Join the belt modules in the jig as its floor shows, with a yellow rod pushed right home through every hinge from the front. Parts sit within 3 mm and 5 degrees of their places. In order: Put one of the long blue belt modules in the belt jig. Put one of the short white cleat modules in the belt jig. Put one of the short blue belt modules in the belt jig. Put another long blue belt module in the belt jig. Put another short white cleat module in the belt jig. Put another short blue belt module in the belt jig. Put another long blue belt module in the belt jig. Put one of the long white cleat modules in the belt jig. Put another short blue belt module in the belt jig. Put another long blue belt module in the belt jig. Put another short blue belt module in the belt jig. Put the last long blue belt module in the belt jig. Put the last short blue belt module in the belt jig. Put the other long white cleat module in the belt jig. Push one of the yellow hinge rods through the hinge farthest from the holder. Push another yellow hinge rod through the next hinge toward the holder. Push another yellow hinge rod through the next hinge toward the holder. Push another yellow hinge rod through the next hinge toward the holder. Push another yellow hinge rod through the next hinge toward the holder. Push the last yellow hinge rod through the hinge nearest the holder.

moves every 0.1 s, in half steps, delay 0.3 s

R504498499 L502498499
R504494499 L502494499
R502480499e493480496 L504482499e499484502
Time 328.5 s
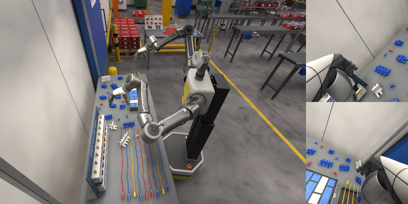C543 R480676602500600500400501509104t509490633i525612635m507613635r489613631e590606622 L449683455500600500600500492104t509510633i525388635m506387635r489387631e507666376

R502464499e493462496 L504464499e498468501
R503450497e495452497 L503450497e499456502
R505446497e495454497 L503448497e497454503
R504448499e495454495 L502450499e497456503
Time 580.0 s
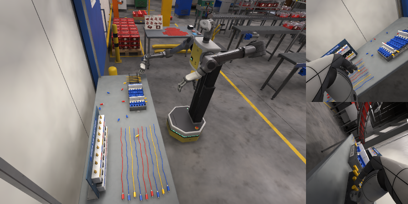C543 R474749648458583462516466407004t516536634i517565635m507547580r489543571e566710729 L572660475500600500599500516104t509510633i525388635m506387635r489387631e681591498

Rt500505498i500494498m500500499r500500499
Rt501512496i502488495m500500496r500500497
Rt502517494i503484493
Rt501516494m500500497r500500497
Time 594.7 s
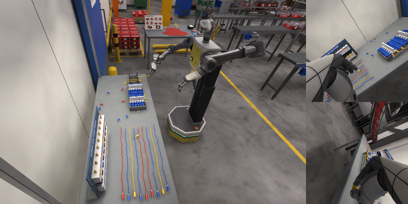C543 R513743641455587483516489402000t517539633i518562635m507548574r489538568e580707744 L572660475500600500599500516104t509510633i525388635m506387635r489387631e681591498

R553502405507500502500
R537502399
R530502395
R523502394500500500500
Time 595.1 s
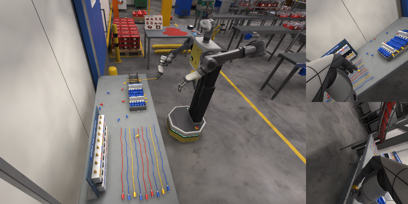C543 R529744626453588491516498401000t517539633i518562635m507548574r489538568e581721729 L572660475500600500599500516104t509510633i525388635m506387635r489387631e681590497

R522502395e483534389
R519500393e485528390
R517500394e488518393
R511502402e489508404
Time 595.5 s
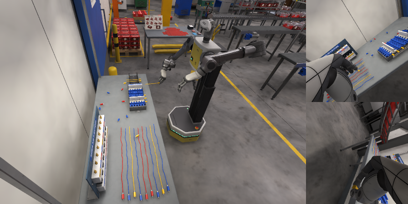C543 R534745603453588492516500401000t517539633i518562635m507548574r489538568e576730706 L572660475500600500599500516104t509510633i525388635m506387635r489387631e681590498

R504502414e488502416
R492502440e486496442
R481500468e485492467
R485500490e491494488
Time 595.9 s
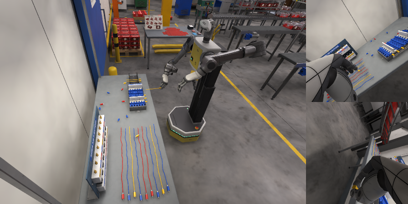C543 R537746581453588492516500401000t517539633i518562635m507548574r489538568e573732685 L572660475500600500599500516104t509510633i525388635m506387635r489387631e681590498

Re495498497
R501498504
hold
hold
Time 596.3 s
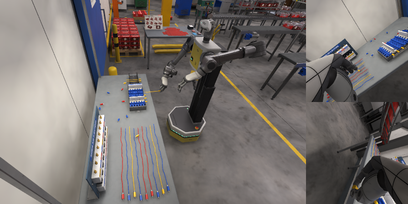C543 R534746574453588492516500401000t517539633i518562635m507548574r489538568e571731681 L572660475500600500599500516104t509510633i525388635m506387635r489387631e681590498

R496500499501502504500
R491502498e485490500
R489500499501502504500e476484504
R490500501e477484506
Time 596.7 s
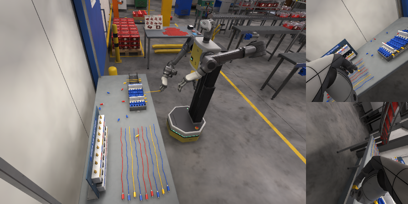C543 R534746574452587492516499401000t517539633i518562635m507548574r489538568e571731680 L572660475500600500599500516104t509510633i525388635m506387635r489387631e681591498

R490498501e482490503
R487498499
R485498498498500501500
R485498498
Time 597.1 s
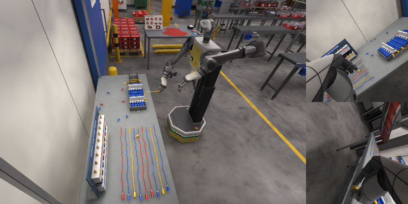C543 R531747573450586493515501401000t517539633i518562635m507548574r489538568e567728681 L572660475500600500599500516104t509510633i525388635m506387635r489387631e681590498

R490498503
hold
hold
R502498501
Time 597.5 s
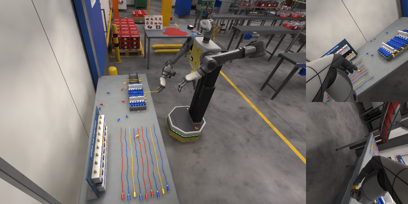C543 R528747572450586493515500401000t517539633i518562635m507548574r489538568e565727681 L572660475500600500599500516104t509510633i525388635m506387635r489387631e681591498

R498498501
R479498497
R457498495
R440498491
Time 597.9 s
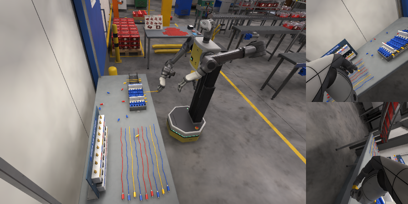C543 R528747572450586493515500401000t517539633i518562635m507548574r489538568e565727681 L572660475500600500599500516104t509510633i525388635m506387635r489387631e681591498

R431498490
R429498490
R431498490
R431498490
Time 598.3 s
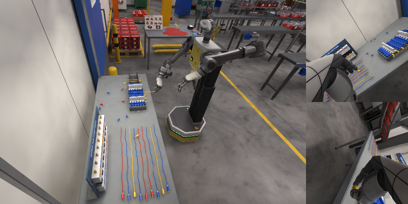C543 R516747570450586493515500401000t517539633i518562635m507548574r489538568e559723679 L572660475500600500599500516104t509510633i525388635m506387635r489387631e681591498

R435498490500500500500
R442496493
R453496494
R468498496
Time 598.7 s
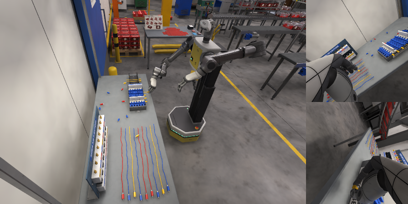C543 R501747568451587493515501401000t517539633i518562635m507548574r489538568e552716675 L572660475500600500599500516104t509510633i525388635m506387635r489387631e681591498

R481498499
R492496500
hold
hold
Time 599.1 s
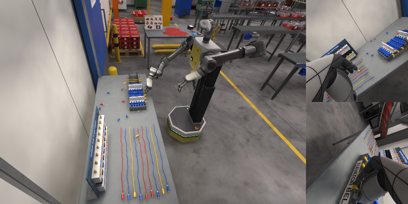C543 R492747566451587493515500401000t517539633i518562635m507548574r489538568e549712672 L572660475500600500599500516104t509510633i525388635m506387635r489387631e681590498

hold
R499500502t502511497i501488496r500499501
Rt501504499i501496499
R499498502t500499500i500501500r500501500
Rr500501499
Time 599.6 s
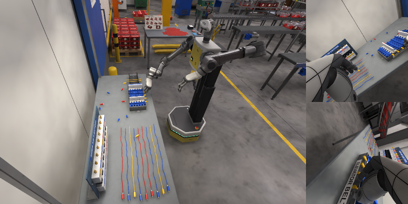C543 R492747566451587493515500401000t517539633i518562635m507548574r489538568e549712672 L572660475500600500599500516104t509510633i525388635m506387635r489387631e681591498

Rt500499500
R501494502t500499500i500501500
R501480504t500497500i500503500
R501468510498500501500t500496500
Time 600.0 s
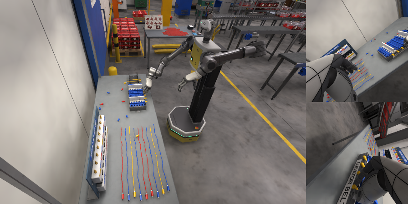C543 R492747566451587493515500401002t516538634i518564635m507548574r489539568e548712672 L572660475500600500599500516104t509510633i525388635m506387635r489387631e681591498

R504470532496500499500
R510482560493500498500i499502500m500500502r500502501
R509490589489498497500m500499504r500503502
R504496607484498496500t500499501r500503503
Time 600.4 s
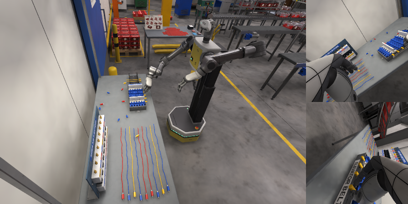C543 R492743567450586492515499401006t516535633i518566635m507548574r489539568e548711675 L572661475500600500599500516104t509510633i525388635m506387635r489387631e681591498

R496500615482498494500i499501500m500499503r500503502
R488500617484498494500m500500502e527498609
R479500615484498496500t500499500m500501502
R474500613484500496500
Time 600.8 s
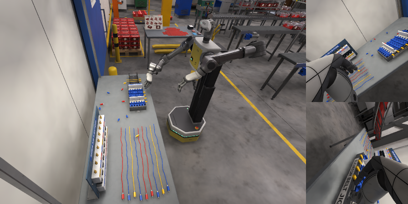C543 R493741586453587484515490402008t516533634i517568635m507547577r489542570e552714697 L572660475500600500599500516104t509510633i525388635m506387635r489387631e681591498

R472500613482500496500
R472500613482498496500
R466502604484498496500e515460571
R460502589487500497500
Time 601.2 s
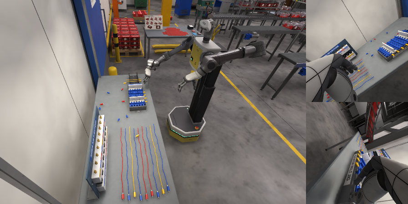C543 R489741609455585473516478404010t516532634i517569635m507547580r489543571e558710719 L572660475500600500599500516104t509510633i525388635m506387635r489387631e681591498

R459506556491500498500
R464506528495500497500
R479504508
R492500502
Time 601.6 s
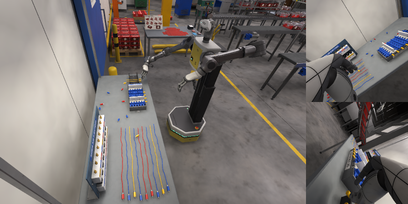C543 R481742629457582463516467407010t515532634i517569635m507547580r489543571e560703730 L572660475500600500599500516104t509510633i525388635m506387635r489387631e681590498

hold
hold
R507510502
R509524502
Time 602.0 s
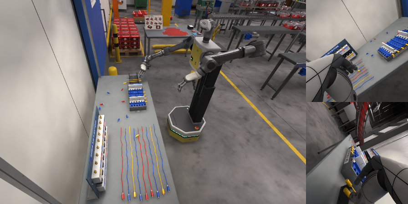C543 R477743631458582462516465407010t515532634i517569635m507547580r489543571e559702729 L571661475500600500599500516104t509510633i525388635m506387635r489387631e681590498

R506528500
R502524501
R502514501
hold
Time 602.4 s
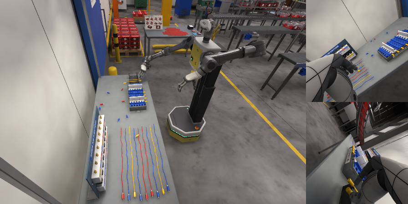C543 R478746631458582462516466407010t515532634i517569635m507547580r489543571e560704728 L572660475500600500599500516104t509510633i525388635m506387635r489387631e681590498

hold
hold
R501500502500498500500t501504500i500497500
R499502502t501505500i500496500
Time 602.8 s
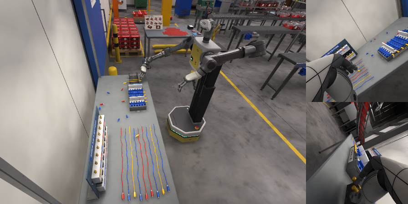C543 R478749631458582462516465407010t515532634i517569635m507547580r489543571e560705728 L572660475500600500599500516104t509510633i525388635m506387635r489387631e681590498

Rt501505500i500496500
Rt501504500i501495500
Rt501504500i501495500
Rt500500499i500499500
Rt501506498i501494498
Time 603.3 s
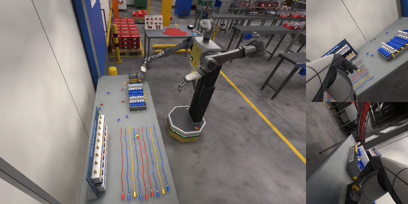C543 R477749631458583462516466408003t516537634i517565635m507547580r489543571e560705727 L572660475500600500599500516104t509510633i525388635m506387635r489387631e681590498

Rt501512496i502488495m500500496r500500497
Rt502517495i503484494
Rt501516494r500500497
Rm500500497r500497499
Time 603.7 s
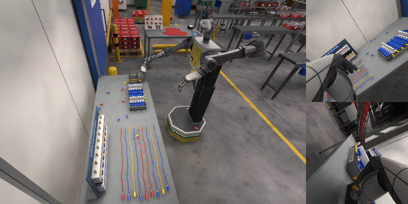C543 R477749631458583462516466408001t517538634i517563635m507547580r489543571e560705727 L572660475500600500599500516104t509510633i525388635m506387635r489387631e681590498

Rt503515495r500497499
Rr500497499
Rr500498500
Rr500498501
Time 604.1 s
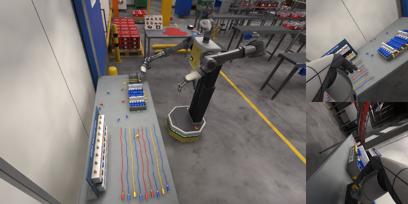C543 R477749631458583462516466408000t517540633i518562635m507547575r489542568e560705727 L572660475500600500599500516104t509510633i525388635m506387635r489387631e681590498

hold
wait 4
R505480503502500501500
R511466503
R533466506506500500500
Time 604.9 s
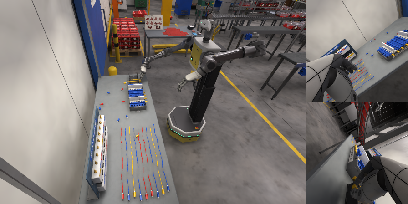C543 R477749631458583462516466408000t517540634i518563635m507547574r489538568e560705727 L572660475500600500599500516104t509510633i525388635m506387635r489387631e681590498

R558478507511500501500
R584488513515500502500
R603496514518500504500
R612500509519498503500
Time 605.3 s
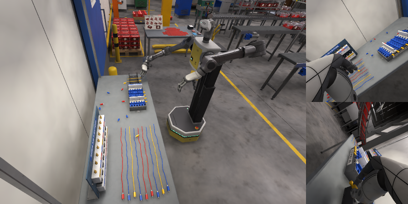C543 R484744632458584467516471406000t517540634i518563635m507547574r489538568e562702733 L572660475500600500599500516104t509510633i525388635m506387635r489387631e681590498

R614500501521498503500
R611502483519500503500
R604504464518500504500
R594504442516500504500
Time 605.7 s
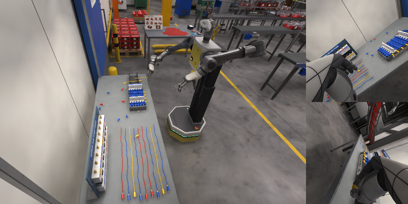C543 R507743634456587479517485403000t517540634i518563635m507547574r489538568e572705740 L572660475500600500599500516104t509510633i525388635m506387635r489387631e681590498

R581506424513500503500e508570423
R565506410509500502500
R550506402506500500500
R536504395504500501500
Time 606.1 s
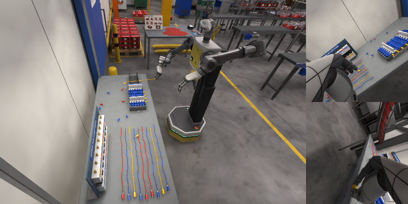C543 R526744623453588489517497402000t517540634i518562635m507547574r489538568e577718731 L572660475500600500599500516104t509510633i525388635m506387635r489387631e681590498

R525504394
R514504399
R505504412
R490502439
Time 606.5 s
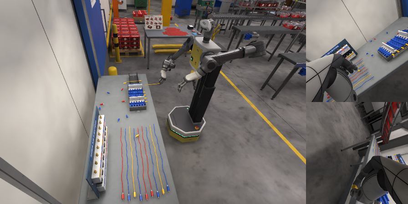C543 R534746601452588493517501401000t517540634i518563635m507547574r489538568e574728708 L572660475500600500599500516104t509510633i525388635m506387635r489387631e681590498

R481500466
R484500488
hold
hold
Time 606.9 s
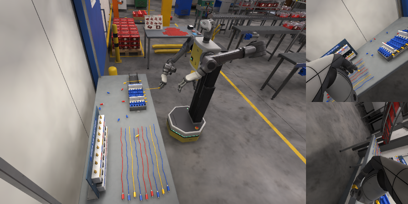C543 R533747586453588493517501401000t517540634i518563635m507547574r489538568e570729694 L572661475500600500599500516104t509510633i525388635m506387635r489387631e681590498

hold
R498496499499500502500
R491496498497502505500
R489496499
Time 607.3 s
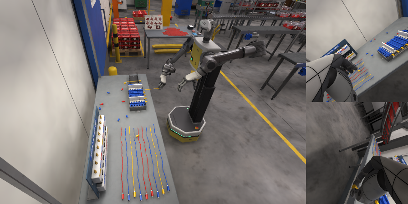C543 R532747586453588492517501401000t517540634i518563635m507547574r489538568e570729694 L572660475500600500599500516104t509510633i525388635m506387635r489387631e681590498

R490498501
R490498501
R488498501
R485498500
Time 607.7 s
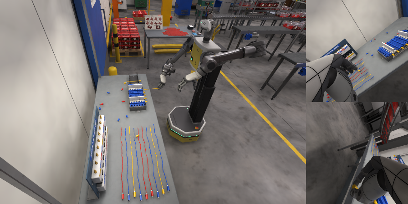C543 R529746585451587492516500401000t517540634i518563635m507547574r489538568e569729693 L572660475500600500599500516104t509510633i525388635m506387635r489387631e681590498

R485498500
R490498501
hold
hold
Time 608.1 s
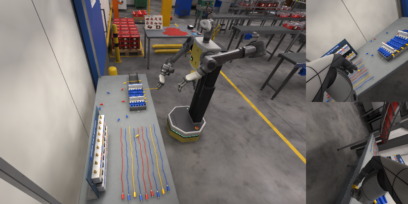C543 R526747585451587492516500401000t517540634i518563635m507547574r489538568e567728693 L572660475500600500599500516104t509510633i525388635m506387635r489387631e681590498

hold
R479498497e493496489
R455498493
R439498489
R433498491
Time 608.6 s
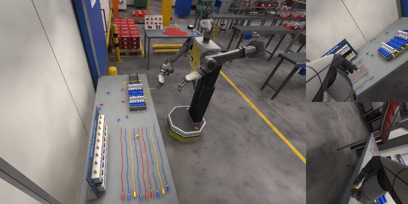C543 R525747585451587492516500401000t517540634i518563635m507547574r489538568e567727692 L572660475500600500599500516104t509510633i525388635m506387635r489387631e681590498

R429496490
R430496492
R431496491501502502500
R433498491
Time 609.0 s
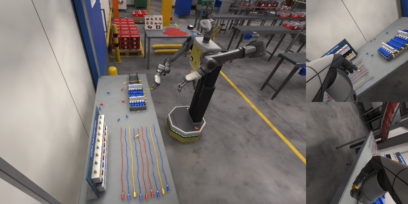C543 R512747582451587492516500401000t517540634i518563635m507547574r489538568e559722689 L571661475500600500599500516104t509510633i525388635m506387635r489387631e681590498

R442498491
R453496494
R468496496
R481498499
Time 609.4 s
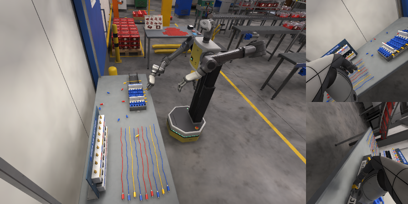C543 R496746580451587493515501401000t517540634i518563635m507547574r489538568e552716684 L572660475500600500599500516104t509510633i525388635m506387635r489387631e681590498

R492496500
hold
hold
hold
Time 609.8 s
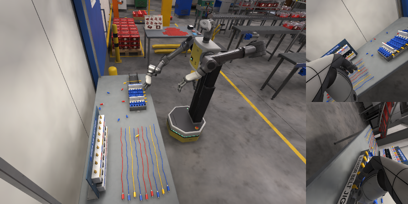C543 R490746579451587493515501401000t517540634i518563635m507547574r489538568e550713683 L572660475500600500599500516104t509510633i525388635m506387635r489387631e681590498

R501498502t502511497i501488496r500499501
R499498502t501504499i501496499
Rt500499500i500501500r500501500
Rr500501499
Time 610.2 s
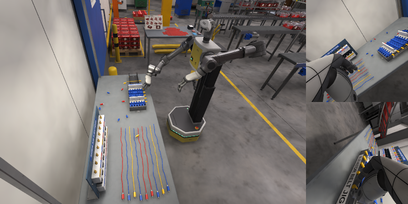C543 R490746579450586493515500401000t517540634i518563635m507547574r489538568e550713683 L572660475500600500599500516104t509510633i525388635m506387635r489387631e681590498

Rt500498500
R499494502i500500499
R499484504t499496500i500502499
R501472510498500501500t499494500i500503499
R503472526496500499500t499494500i500503500
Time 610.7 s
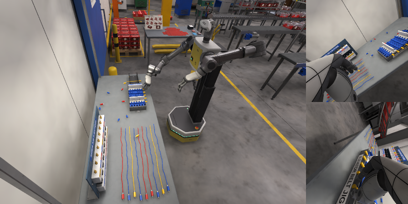C543 R490746579450587493515500401001t517539633i518565636m507547574r489539568e550713683 L572660475500600500599500516104t509510633i525388635m506387635r489387631e681590498

R508482545491498496500t499497501i499502501m500500502r500502501
R507490573486498495500m500500504r500503502
R504494592482498494500i499500500m500499504r500503503e530512589
R498500602480498493500t500499500i499500500m499499503r500503502e534506596
